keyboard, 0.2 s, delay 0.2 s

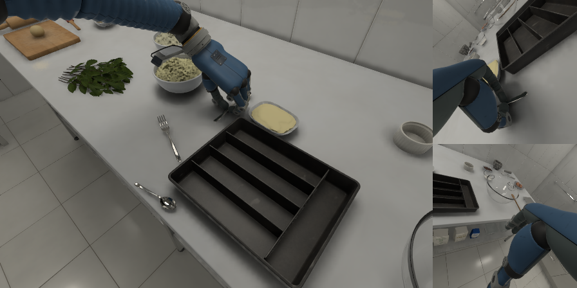R -139 283 -119, 0 100 0, 100 0 5, 154, tips 26 -17 196, 37 167 199, 7 168 200, -22 168 194. L 29 516 601, 16 98 14, -82 5 57, 0, tips 29 -60 175, 34 -88 178, 11 -70 116, -18 -65 103. Camera 521, -3 76 65, 100 3 0

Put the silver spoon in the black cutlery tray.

L> r3 ring 0 -1 -1
